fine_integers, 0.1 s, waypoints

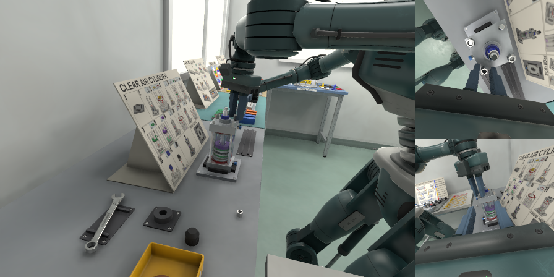R 424 -256 967, 12 99 -1, 99 -12 0, 40. L 419 -92 953, 1 1 -100, 76 -65 0, 21. Base. Camera 376 608 1143, 16 -92 -37, -98 -20 7
42403,-25598,96719,-13042,-11511,-12917,4036,41864,-9214,95251,-28471,-13175,-285,2114,0,0,0

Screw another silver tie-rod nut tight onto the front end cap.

42400,-25591,96753,-13042,-11512,-12917,4036,41854,-9226,95188,-26436,-16992,-252,2114,-1,10,1
